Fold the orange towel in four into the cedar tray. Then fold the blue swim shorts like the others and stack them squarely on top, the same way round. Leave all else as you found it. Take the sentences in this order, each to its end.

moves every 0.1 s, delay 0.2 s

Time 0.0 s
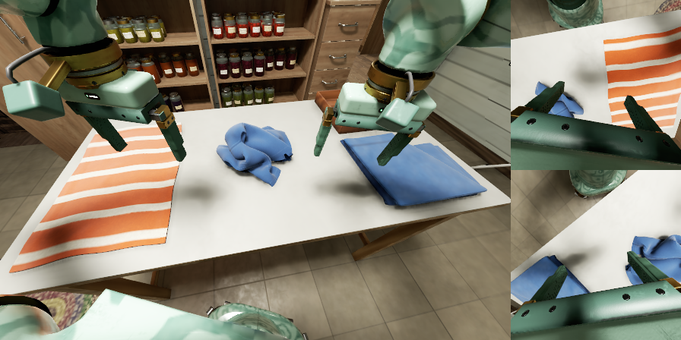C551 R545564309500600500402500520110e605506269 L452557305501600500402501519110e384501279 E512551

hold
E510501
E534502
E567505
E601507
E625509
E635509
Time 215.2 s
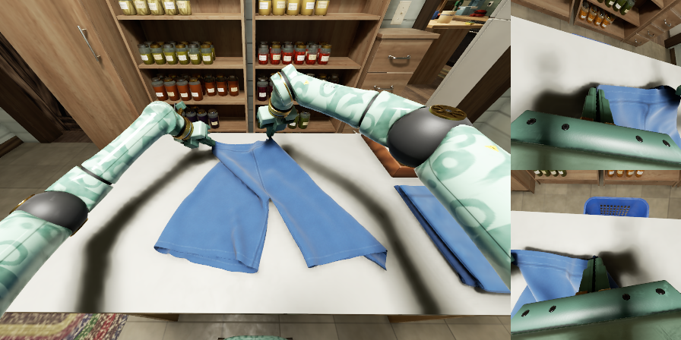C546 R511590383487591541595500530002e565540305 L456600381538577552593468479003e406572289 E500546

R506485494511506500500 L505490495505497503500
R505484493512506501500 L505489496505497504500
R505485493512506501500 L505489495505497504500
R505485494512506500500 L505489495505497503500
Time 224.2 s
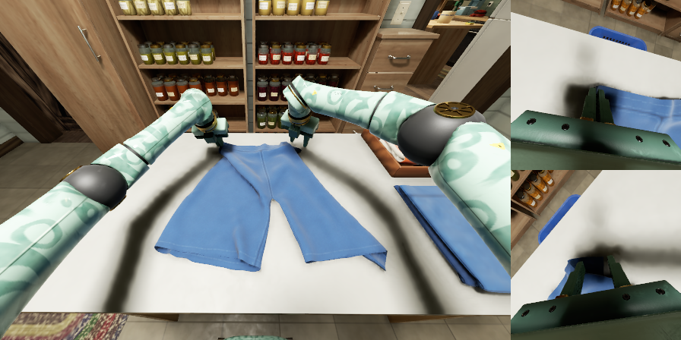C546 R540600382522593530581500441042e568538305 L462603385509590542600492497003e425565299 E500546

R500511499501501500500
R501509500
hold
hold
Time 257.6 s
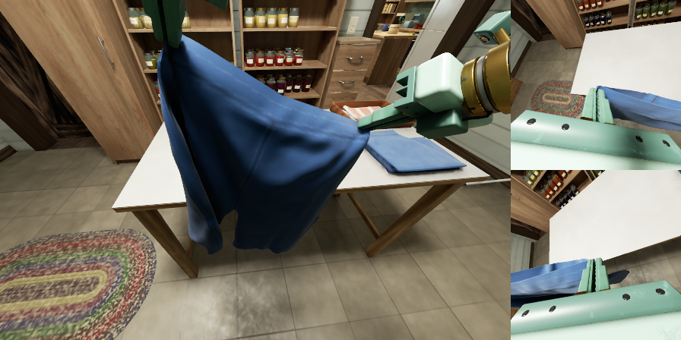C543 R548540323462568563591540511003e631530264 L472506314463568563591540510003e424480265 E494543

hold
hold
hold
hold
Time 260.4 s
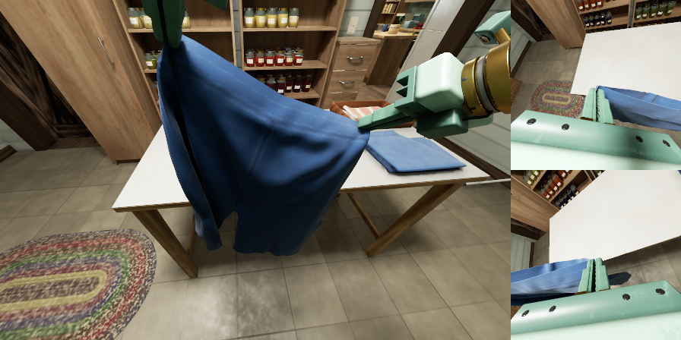C543 R548540323462568563591540511003e631530264 L472506314463568563591540510003e424480265 E494543

hold
hold
hold
hold
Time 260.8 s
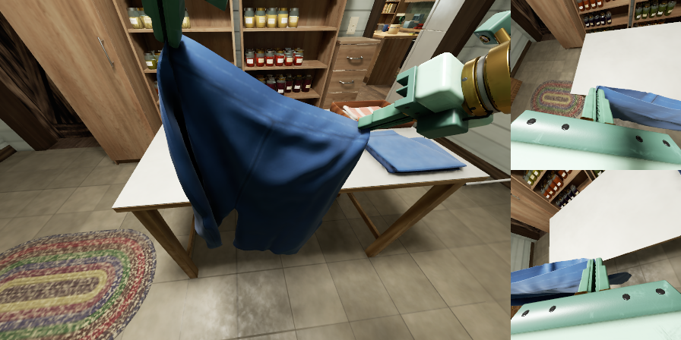C543 R548540323462568563591540511003e631530264 L472506314463568563591540510003e424480265 E494543

hold
hold
hold
hold
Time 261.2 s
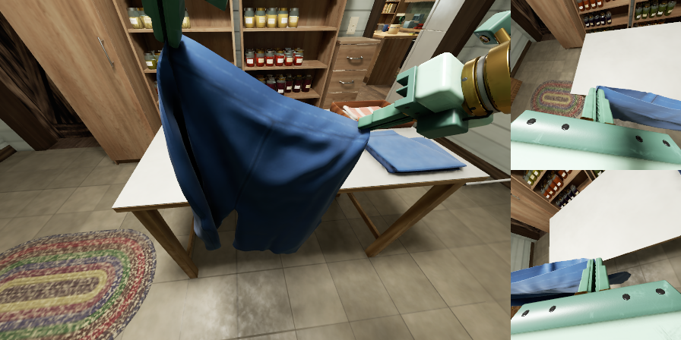C543 R548540323462568563591540511003e631530264 L472506314463568563591540510003e424480265 E494543

hold
hold
hold
hold
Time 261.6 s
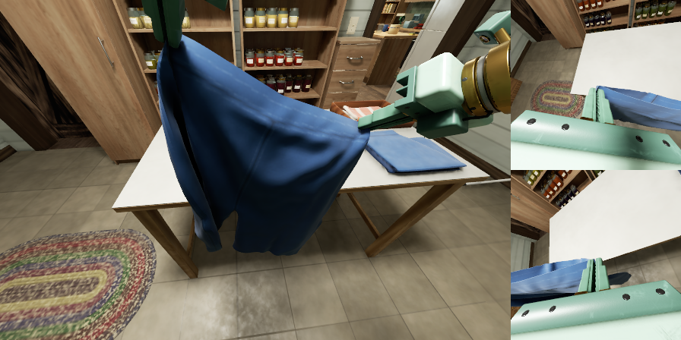C543 R548540323462568563591540511003e631530264 L472506314463568563591540510003e424480265 E494543

hold
R500501505 L499501505
R500502512500500499500 L498503512500500499500
R500504520500500498500 L498507520500500498500
R500505525500500497500 L497509525501500498500
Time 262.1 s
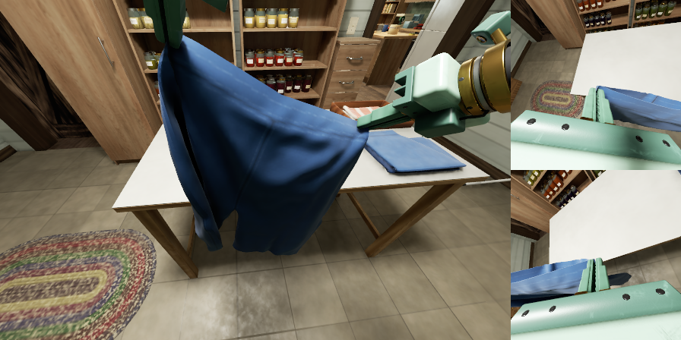C543 R548540325463568563591540511003e631530264 L472507316463568563591540510003e424481266 E494543

R500505526500500497500 L497511526501500498500e497515515
R500505526500500497500 L497512526501500497500e497514513
R501505525501500497500 L497513525501500497500e497517515
R501505524501500497500 L497514524501500497500
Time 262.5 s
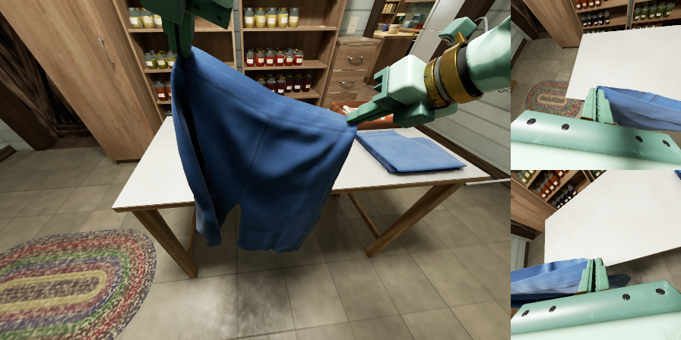C543 R548543335465570563592537511003e629530269 L471511326465569563592537511003e423486272 E494543

R501506523500501497500 L498515522501500497500
R501505521500500496500e492495511 L498515521501500497500
R502505520500500495500 L498517520500500496500
R502505520500500495500 L498518520499500494500
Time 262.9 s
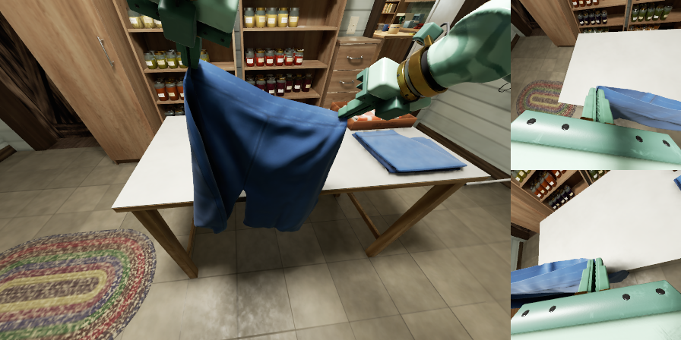C543 R548545344468571563594533511003e625530275 L470517335468570563594533511003e421494278 E494543

R502506519499500495500 L498520519499500494500
R502506518499500495500 L498521518500499494500
R503506517500500494500 L499522517500499495500
R503506517500500494500 L499522517499500495500
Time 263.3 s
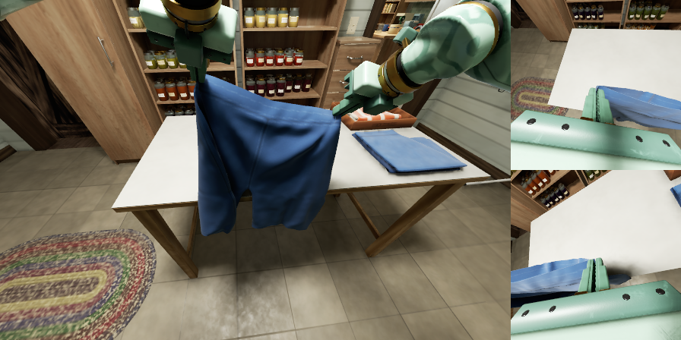C543 R548548353473573562596527511003e621528280 L469525343473573562596526511003e420503284 E494543

R503507517499500494500 L499523516499500494500
R502507517499500494500 L498524516499500494500
R501507517499499495500 L498523516500500494500e496530509
R501507517499499495500 L499523517500500494500e498531509
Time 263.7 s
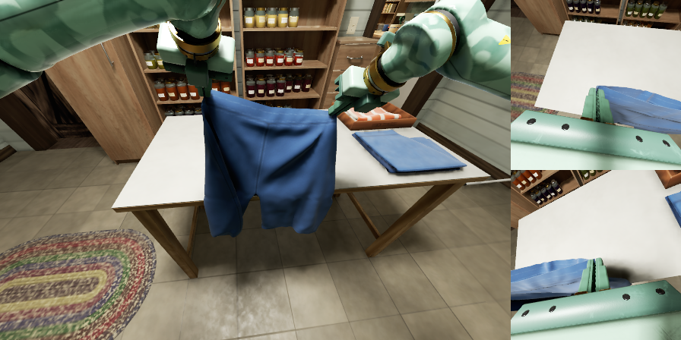C543 R550551361480577561598518511003e617527284 L468536352479576561598518512003e418513289 E494543

R501508517499500495500 L499523517499499495500e500527507
R501509517499500495500 L499523517499499496500
R501510517499500496500 L499522517499500496500
R500511517499500496500 L499522517498500496500
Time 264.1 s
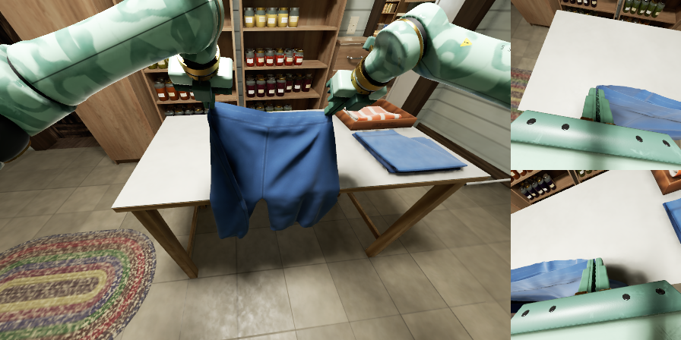C543 R550555369485579559599511511003e613527289 L468546359484579560599511512003e418525292 E494543

R500512517498500496500 L499522517498500496500
R500513517498500497500 L499523517498500497500
R500514517498500497500 L500522516499500497500
R500515516499500497500 L500522516499500497500
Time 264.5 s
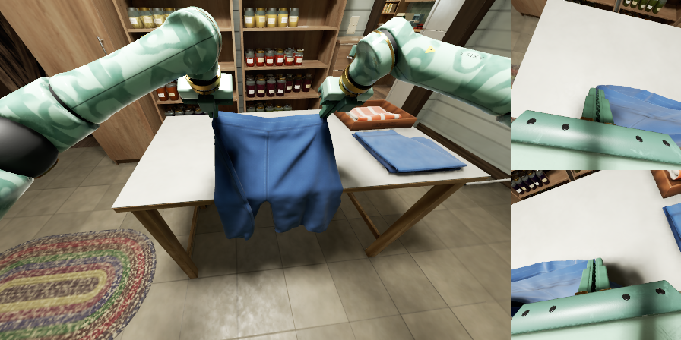C543 R550560376489582557599505511003e607527294 L467556367488581557599506512003e419533294 E494543

R500513515499500497500 L500520515498500497500
R500511513499500497500 L500517513498500497500
R500509509499500497500 L500512509
R500506506 L500509506500500498500
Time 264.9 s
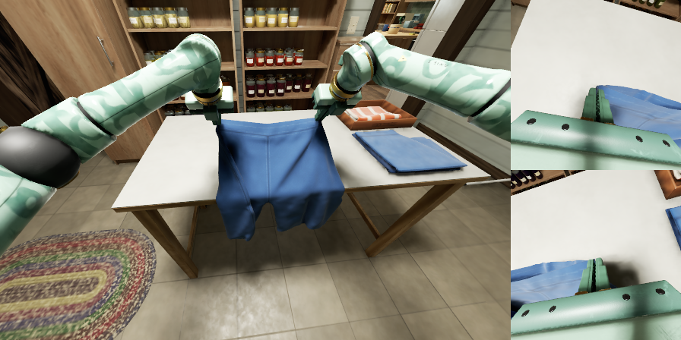C543 R550566383492583555599502511003e602529298 L467565374491583555599502512003e422539295 E494543

L500504503
R500499500500500500500
R500499499
hold
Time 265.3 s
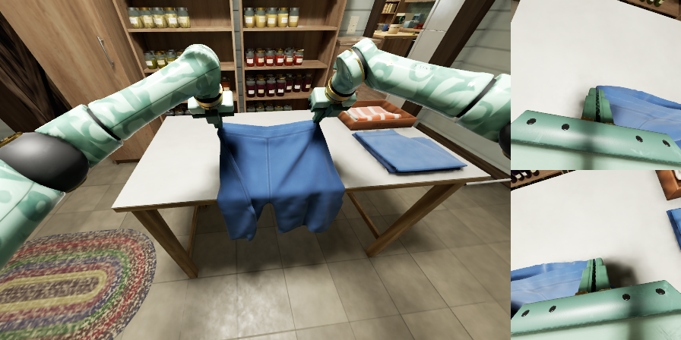C543 R549569386494584554599500512003e599530300 L467569376493584554599500512003e423542296 E494543

hold
hold
hold
L499498499
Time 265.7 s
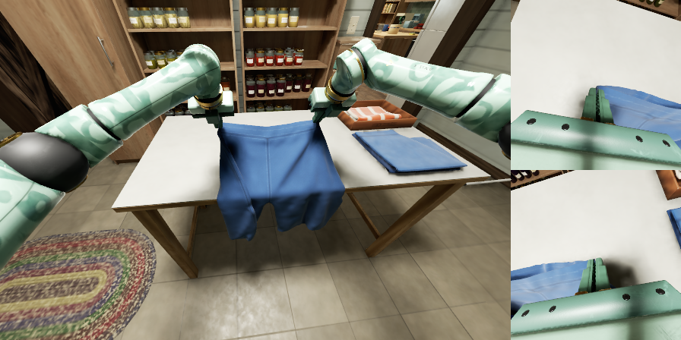C543 R549569386494584554599500512003e599530300 L467569376493584554599500512003e423542296 E494543

hold
hold
L500499499
hold
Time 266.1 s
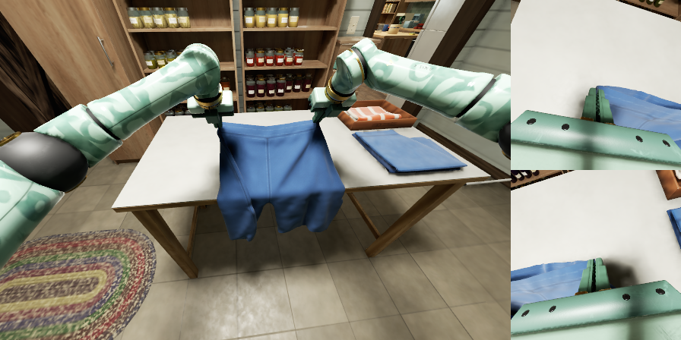C543 R549569386494584554599500512003e599530300 L466569376493584554599500512003e423541296 E494543

hold
hold
hold
hold
hold
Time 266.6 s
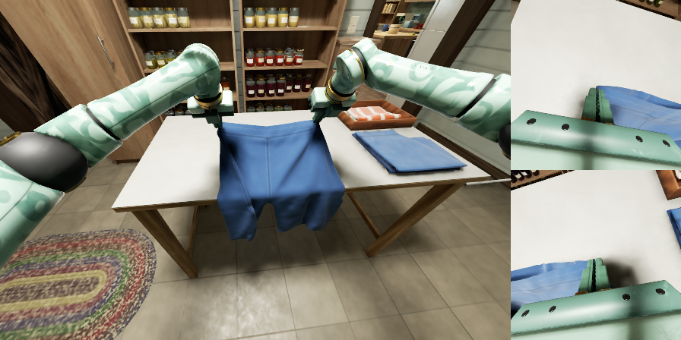C543 R549569386494584554599500512003e599530300 L466569376493584554599500512003e423541296 E494543

hold
hold
hold
hold
hold
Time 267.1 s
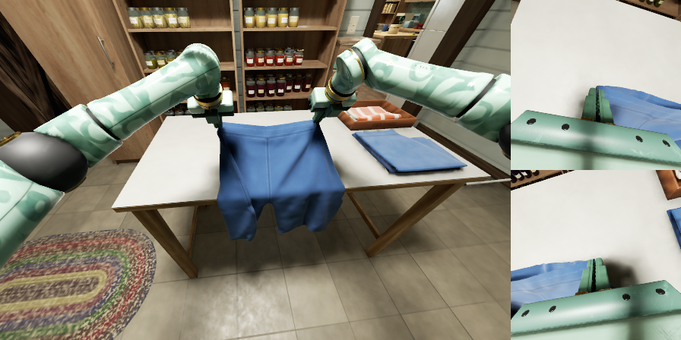C543 R549569386494584554599500512003e599530300 L466569376493584554599500512003e423541296 E494543

hold
hold
hold
hold
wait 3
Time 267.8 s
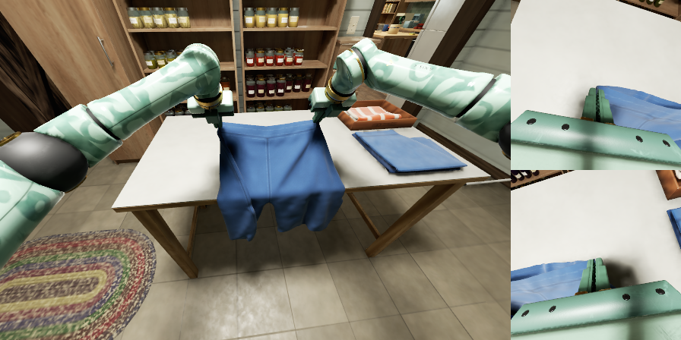C543 R549569386494584554599500512003e599530300 L466569376493584554599500512003e423541296 E494543

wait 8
B501500500
B503500500
B504500500
B505500500
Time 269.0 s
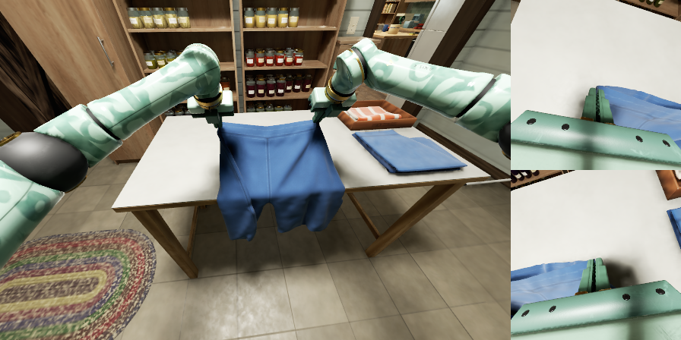C543 R549569386494584554599500512003e599530300 L466569376493584554599500512003e423541296 E494543

B506500500
B508500500
B509500500
B509500501
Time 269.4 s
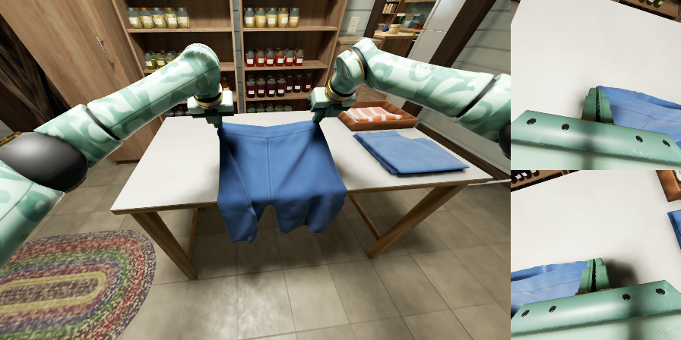C543 R549569386494584554599500512003e599530300 L466569376493584554599500512003e423541295 E494543

B510500501
R500498499 B512500500
B513500500
B513500500
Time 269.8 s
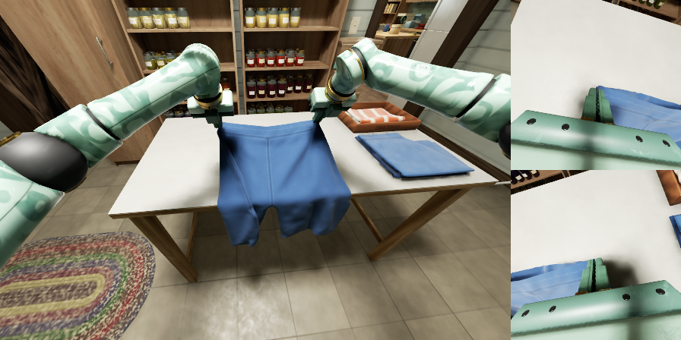C543 R549569386494584554599500512003e599530300 L467569376493584554599500512003e423542295 E494543

B514500500
B516500501
B516500501
B517500500
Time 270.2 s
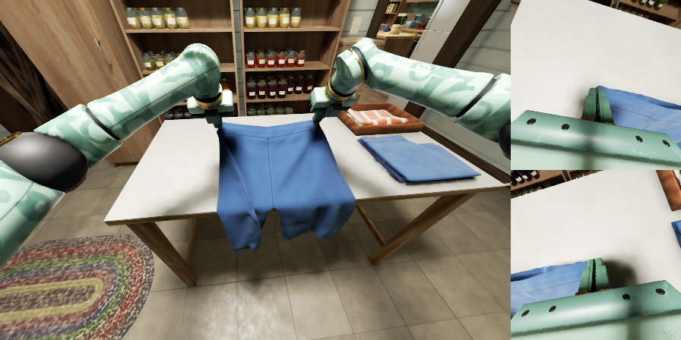C543 R549569386494584554599500512003e599530300 L466569376493584554599500512003e423541296 E494543

B518500500
B518500501
B519500501
B519500500
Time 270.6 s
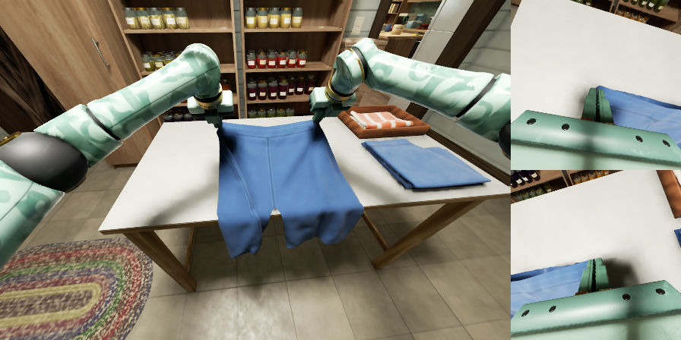C543 R549569386494584554599500512003e598530300 L466569376493584554599500512003e423541296 E494543

B520500500
B520500501
B521501501
B521501500
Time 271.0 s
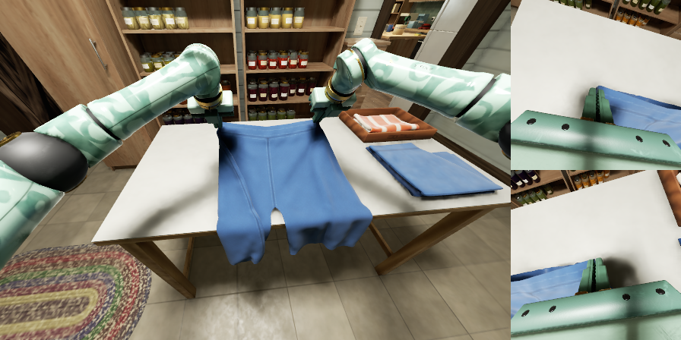C543 R549569386494584554599500512003e598530300 L466569376493584554599500512003e423541296 E494543

B521500500
B521500501
B521500501
B521500500
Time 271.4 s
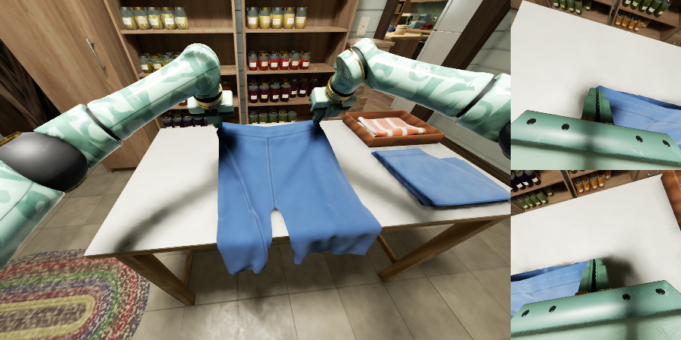C543 R549569386494584554599500512003e599530300 L467569376493584554599500512003e423541296 E494543

B521500500
B521500500
B521500501
B521500501
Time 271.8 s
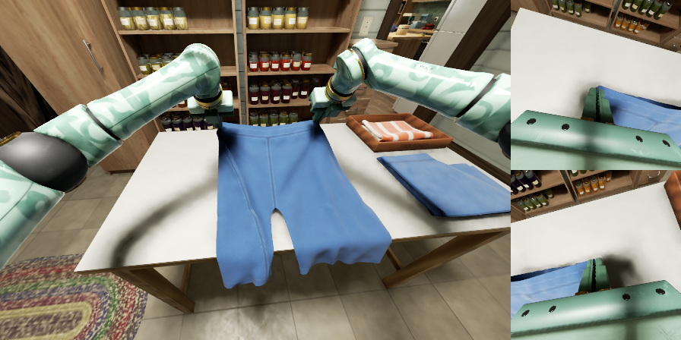C543 R549569386494584554599500512003e599530300 L466569376493584554599500512003e423541296 E494543

B520500501
B520500500
B519500500
B519500500
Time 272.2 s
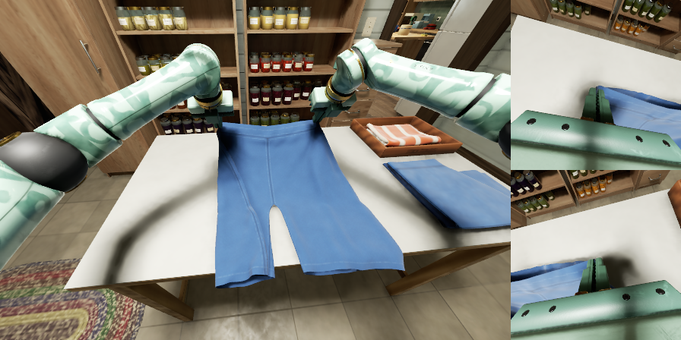C543 R549569386494584554599500512003e599530300 L466569376493584554599500512003e423541295 E494543

B518500501
B518500501
B517500500
B516500500
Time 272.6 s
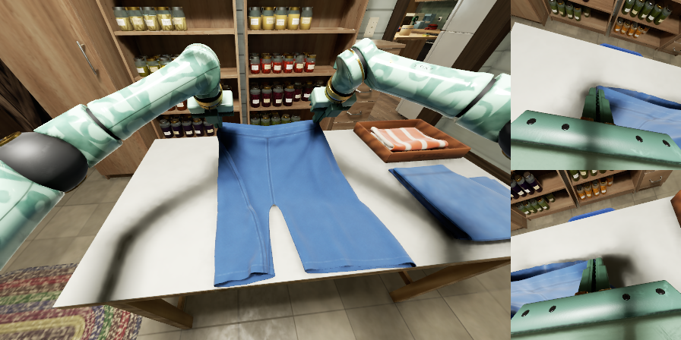C543 R549569386494584554599500512003e599530299 L466569376493584554599500512003e423541295 E494543

B515500501
B515500501
B514500500
B513500500
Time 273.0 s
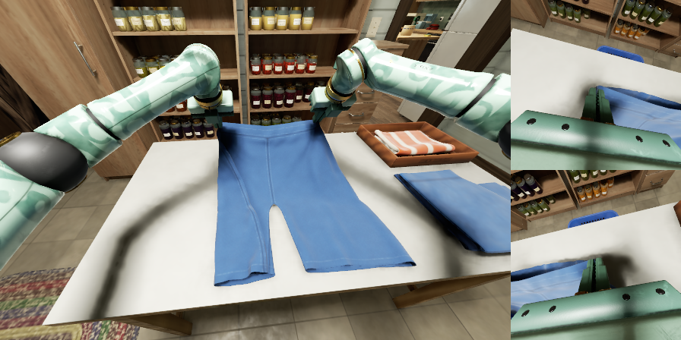C543 R549569386494584554599500512003e599530299 L466569376493584554599500512003e423541295 E494543

B512500500
B511500500
B510500500
B508500500
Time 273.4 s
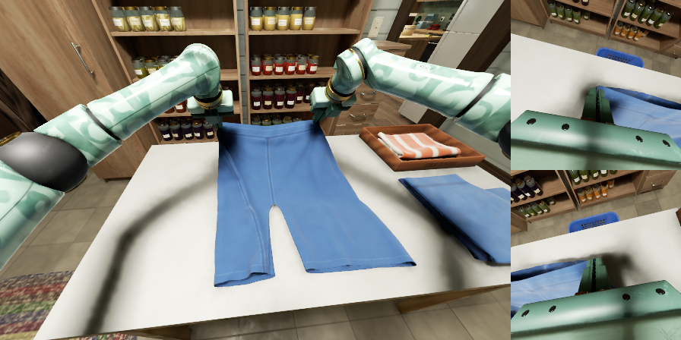C543 R549569386494584554599500512003e599530299 L466569376493584554599500512003e423541295 E494543

B507500500
B506500501
B506500501
B504500500
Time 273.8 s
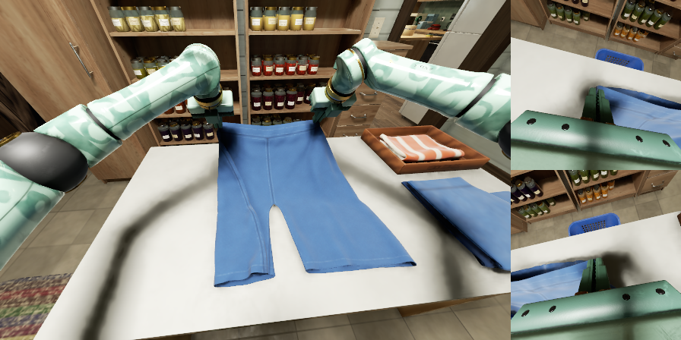C543 R549569386494584554599500512003e599530300 L466569376493584554599500512003e423541296 E494543

B503500500
hold
hold
hold
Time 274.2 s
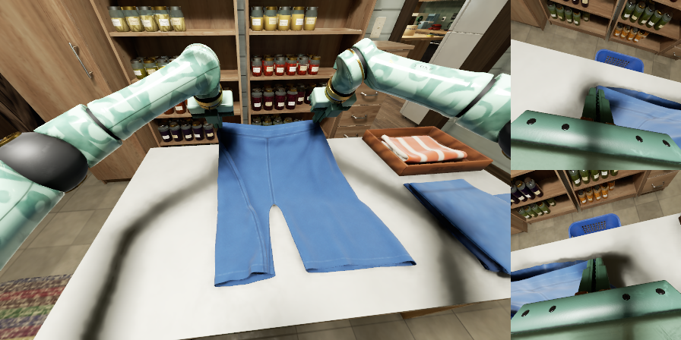C543 R549569386494584554599500511003e599530300 L466569376493584554599500512003e423541295 E494543

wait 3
R500505499 L500505499
R500511499 L500511499
R500518500499501500500 L500519500499501500500
R500523500 L500524501
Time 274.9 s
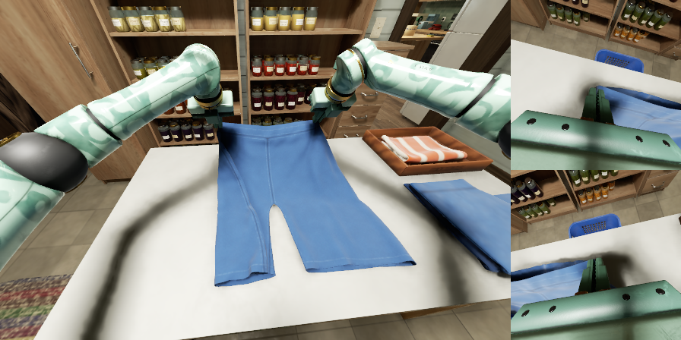C543 R549570386494584554599500512003e599531300 L467570376493584554599500512003e423542296 E494543

R500526500499500499500 L500526502499500500500
R500526499499500499500 L500526502499500500500
R500525500499501500500 L500526502499501499500
R500525500499501500500 L499526502499501499500
